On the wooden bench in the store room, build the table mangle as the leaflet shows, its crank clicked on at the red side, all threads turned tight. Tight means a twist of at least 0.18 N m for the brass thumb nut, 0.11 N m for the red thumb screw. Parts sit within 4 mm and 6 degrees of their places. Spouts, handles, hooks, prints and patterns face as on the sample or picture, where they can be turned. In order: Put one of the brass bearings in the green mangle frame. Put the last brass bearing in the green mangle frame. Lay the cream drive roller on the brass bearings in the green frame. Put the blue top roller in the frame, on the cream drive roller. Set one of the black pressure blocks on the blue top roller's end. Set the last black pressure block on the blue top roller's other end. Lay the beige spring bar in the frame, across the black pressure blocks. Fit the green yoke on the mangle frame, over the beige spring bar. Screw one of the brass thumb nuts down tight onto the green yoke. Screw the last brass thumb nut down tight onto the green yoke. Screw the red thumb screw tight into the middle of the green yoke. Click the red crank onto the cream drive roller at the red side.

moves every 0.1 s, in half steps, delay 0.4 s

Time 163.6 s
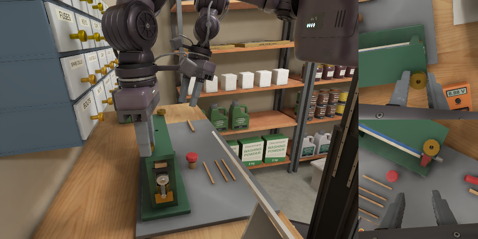C522 R504549395470594483437494578039e536456474 L483553336500600501482501402024e553461313

L504498500498598500500e495508508
L504498500500600500500e495508508
L504498500500600500500
L504498500500600502510e497500508
L504498500500600502509e495508506
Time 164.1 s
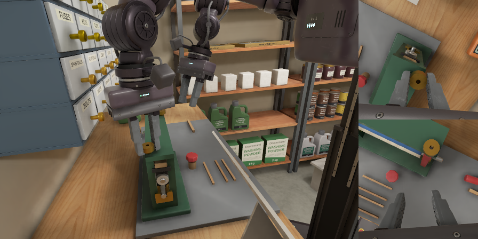C522 R504549395470594483437494578039e536456474 L483553336500600500409500458024e553459314

L504498500500592500500e495508508
L504498500500556500500
L504498500500512500500
L504498500500460500500
L504500500500420500500
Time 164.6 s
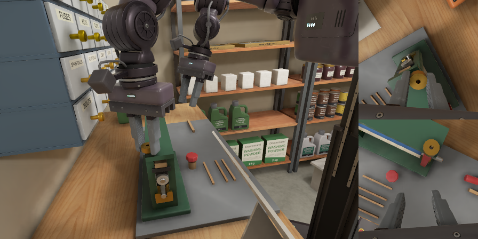C522 R504549395470594483437494578039e536456474 L483553336500600500414500551024e553459314

L504500498500402500500
L502498498500400500500
L504498500500402500500e493516507
L506500501500400500500
L504498500500400500500e495510508
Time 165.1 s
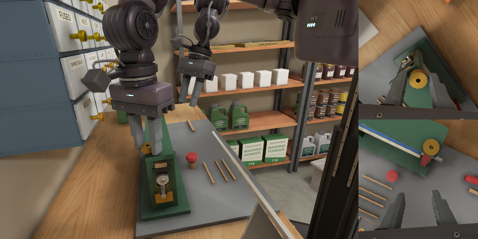C522 R504549395470594483437494578039e536456474 L484553336500600500411500545033e553461313

L504498498500400500500e495500512
L504498500500402500500e495502512
L504500500500402500500e495504512
L504500500500400500500e497502510
L504496500500400500500e497504508
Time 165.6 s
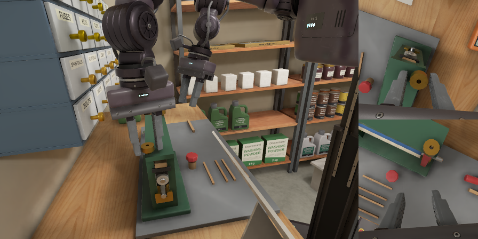C522 R504549395470594483437494578039e536456474 L484553336500600500412500452033e553465312

L504498500500400500500e495506510
L504498500500400500496
L504500500500400500500
L504500500500408500496e495516506
L504498498500444502500
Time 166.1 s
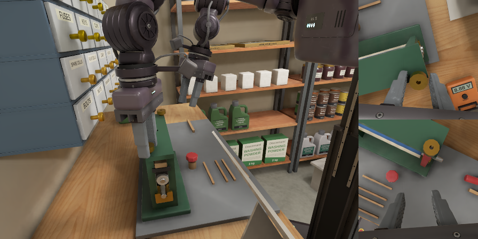C522 R504549395470594483437494578039e536456474 L483553336500600500488500401033e553464312

L504498500500482502500
L504500500500496500496
hold
L504498500500500500496
hold
